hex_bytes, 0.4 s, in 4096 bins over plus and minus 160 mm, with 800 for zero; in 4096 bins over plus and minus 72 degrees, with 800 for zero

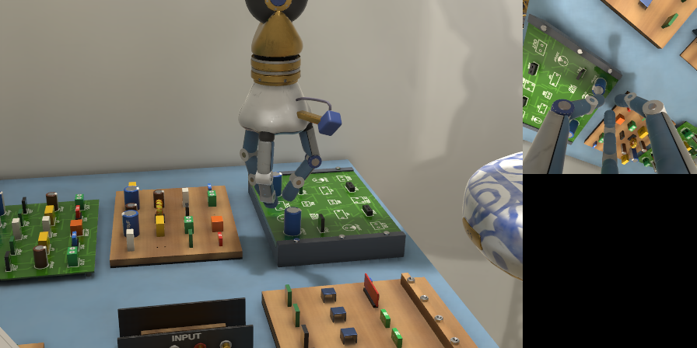R 19 367 835, 1 100 0, -97 1 -23, 18, tips 0 -17 146, 14 8 146, -15 9 145. Base. Camera 455, 0 38 93, 100 -1 0

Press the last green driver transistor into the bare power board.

736C0F8787E98015D3D908007E6810814803806800800800800800800
